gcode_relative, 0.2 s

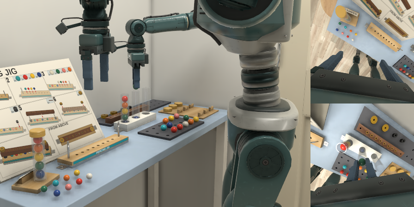R 413 -349 155, 0 0 -100, 39 -92 0, 20. L 399 122 250, 0 0 -100, 0 -100 0, 110. Base. Camera 48 1101 431, 19 -95 -23, -98 -20 0

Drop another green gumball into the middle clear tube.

T1 G91 G1 X1.3 Y-0.9 Z-5.5 A0.0 B0.0 C0.0 S17.3
